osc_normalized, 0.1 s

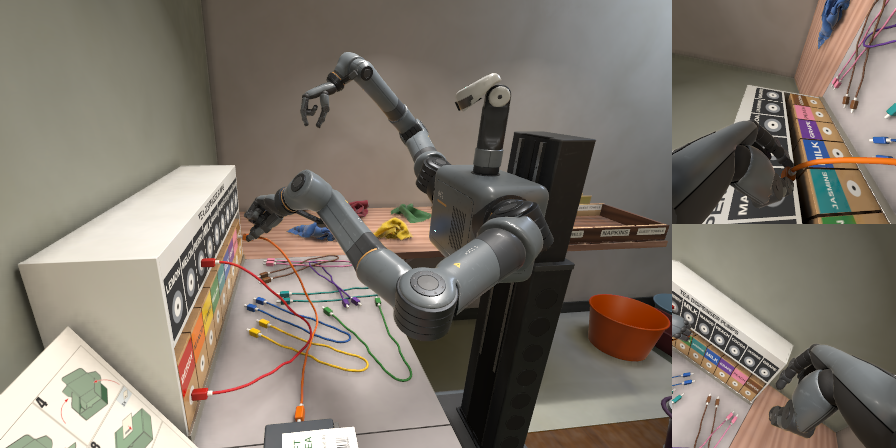R 463 -350 501, 14 7 -99, 99 2 14, 12, tips 17 26 124, 25 66 125, 6 44 75, -13 40 67. L 642 0 247, 67 3 -74, -24 96 -17, 0, tips 13 -35 123, 25 -58 125, 6 -45 63, -14 -43 56. Base. Camera 537 852 567, -12 -94 -33, -99 12 1

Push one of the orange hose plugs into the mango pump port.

[0.000, 0.000, 0.000, 0.000, 0.000, 0.000, 0.74, 0.000, 0.000, 0.000, 0.000, 0.000, 0.000, 0.000, 0.000, 0.000, 0.000, 0.000, 0.000, 0.056, -0.008, 0.003, 0.000, 0.000, 0.000, 1.00, 0.000, 0.000, 0.000, 0.000, 0.000, 0.000, 0.000, 0.000, 0.000, 0.000, 0.000, 0.000, 0.000, 0.000, 0.000]
